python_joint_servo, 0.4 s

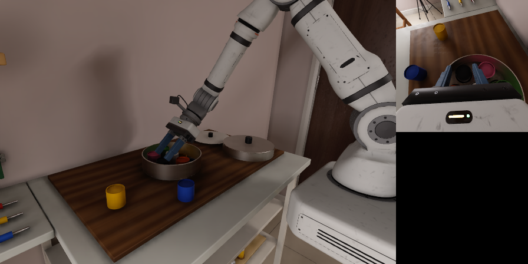R joints -19 34 117 -98 -41 -137, 516 311 83, 6 71 -70, 100 -10 -1, 50. Torso joints 463. Camera -18 667 357, 70 -65 -30, -67 -74 4
arm.servo_j([-0.334, 0.588, 2.043, -1.707, -0.712, -2.384])
arm.gripper.move(0.050)
torso.move(0.463)

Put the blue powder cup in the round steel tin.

arm.servo_j([-0.440, 0.442, 2.228, -1.615, -0.640, -2.408])
arm.gripper.move(0.060)
